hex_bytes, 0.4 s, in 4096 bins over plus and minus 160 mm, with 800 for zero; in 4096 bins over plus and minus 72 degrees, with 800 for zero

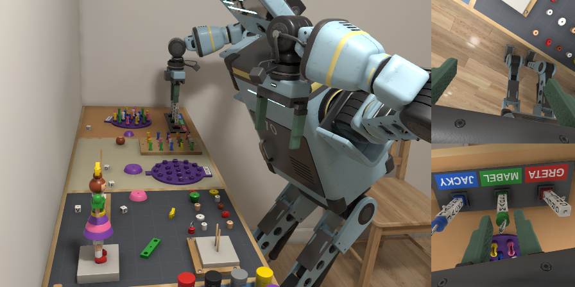R -132 469 1739, 0 100 -1, 36 -1 -93, 28. L 153 295 876, 0 100 0, -50 0 86, 110. Base. Camera 576, 3 35 94, 100 -8 0

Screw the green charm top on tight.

8008008008007FB34DBEA800800800800800800000800800800
